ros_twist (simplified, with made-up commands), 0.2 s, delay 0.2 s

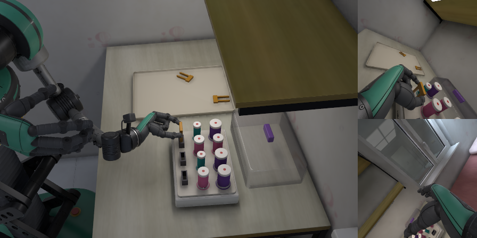R 466 -158 506, 51 84 -16, 84 -53 -10, 96, tips 15 -12 123, 21 106 124, 4 106 125, -13 107 122, -28 104 102. L 557 184 126, 88 31 -35, 33 -94 0, 22, tips 13 -19 125, 15 -68 125, 7 -44 68, -10 -41 60, -22 -40 54. Base. Camera 790 -550 946, -21 67 -71, 96 27 -3

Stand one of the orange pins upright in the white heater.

right_twist: {linear: {x: 0.000, y: 0.000, z: 0.000}, angular: {x: 0.00, y: 0.00, z: 0.00}}
right_gripper: {position: 0.096}
right_thumb: {thumb_x: 0.000, thumb_y: 0.000, thumb_z: 0.000}
right_index: {index_x: 0.000, index_y: 0.000, index_z: 0.000}
right_middle: {middle_x: 0.000, middle_y: 0.000, middle_z: 0.000}
right_ring: {ring_x: 0.000, ring_y: 0.000, ring_z: 0.000}
right_little: {little_x: 0.000, little_y: 0.000, little_z: 0.000}
left_twist: {linear: {x: 0.002, y: -0.001, z: -0.014}, angular: {x: 0.00, y: 0.00, z: 0.00}}
left_gripper: {position: 0.007}
left_thumb: {thumb_x: 0.000, thumb_y: 0.000, thumb_z: 0.000}
left_index: {index_x: 0.000, index_y: 0.000, index_z: 0.000}
left_middle: {middle_x: 0.000, middle_y: 0.000, middle_z: 0.000}
left_ring: {ring_x: 0.000, ring_y: 0.000, ring_z: 0.000}
left_little: {little_x: 0.000, little_y: 0.000, little_z: 0.000}
cmd_vel: {linear: {x: 0.000, y: 0.000}, angular: {z: 0.00}}
